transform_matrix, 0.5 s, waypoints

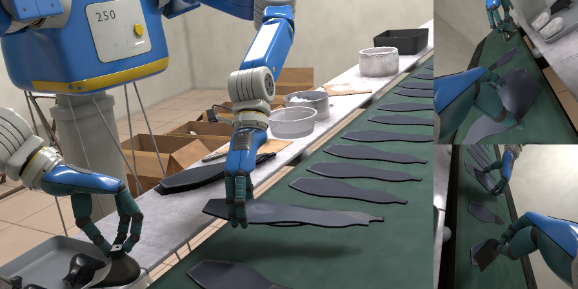R 567 -394 120, 35 -8 -93, 58 80 15, 5, tips 14 36 124, 21 47 121, 5 63 125. L 575 -127 68, 0 -1 -100, -48 87 -1, 85, tips 15 4 125, 22 -95 126, 4 -98 126. Base. Camera 1179 -757 479, -68 66 -31, 72 68 -13
right matrix: -0.736 0.579 0.351 0.567 0.592 0.802 -0.081 -0.394 -0.328 0.148 -0.933 0.120; gripper: 0.005; thumb: 0.014 0.036 0.124; index: 0.021 0.047 0.121; middle: 0.005 0.063 0.125
left matrix: -0.875 -0.485 0.004 0.575 -0.485 0.875 -0.006 -0.127 -0.001 -0.007 -1.000 0.068; gripper: 0.085; thumb: 0.015 0.004 0.125; index: 0.022 -0.095 0.126; middle: 0.004 -0.098 0.126
base: 0.000 0.000 0.000

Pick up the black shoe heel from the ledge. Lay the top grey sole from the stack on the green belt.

right matrix: -0.736 0.579 0.351 0.567 0.592 0.802 -0.081 -0.395 -0.328 0.148 -0.933 0.121; gripper: 0.001; thumb: 0.013 0.054 0.116; middle: 0.005 0.046 0.117
left matrix: -0.875 -0.484 0.007 0.576 -0.484 0.875 -0.006 -0.126 -0.003 -0.009 -1.000 0.018; gripper: 0.071; thumb: 0.017 -0.031 0.125; index: 0.019 -0.073 0.127; middle: 0.005 -0.085 0.125
base: 0.001 0.000 0.000
